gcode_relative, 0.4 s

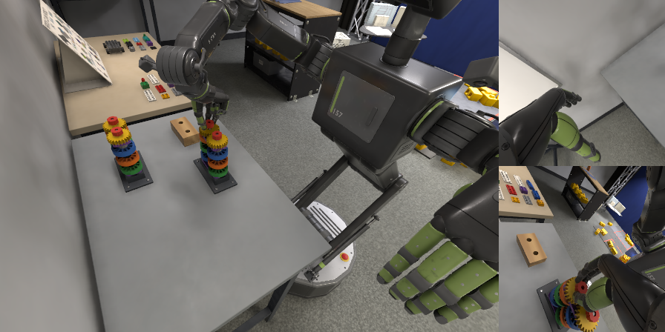R 456 -195 180, 0 -1 -100, -84 -54 0, 17, tips 15 30 124, 23 59 125, 6 64 125, -10 42 56, -22 42 51. L 417 327 309, 0 0 -100, -100 0 0, 96, tips 15 12 123, 21 -106 124, 4 -106 125, -13 -107 122, -28 -104 102. Base. Camera 669 310 565, -42 -57 -71, -84 53 7

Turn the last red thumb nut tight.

T1 G91 G1 X1.3 Y0.9 Z-0.1 A-0.1 B0.2 C17.5 S23.1
T1 M100 (thumb) 0.0 -10.2 1.2
T1 M100 (index) 0.3 6.2 0.5
T1 M100 (middle) 0.6 9.3 1.5
T1 M100 (little) -0.3 -1.2 1.3
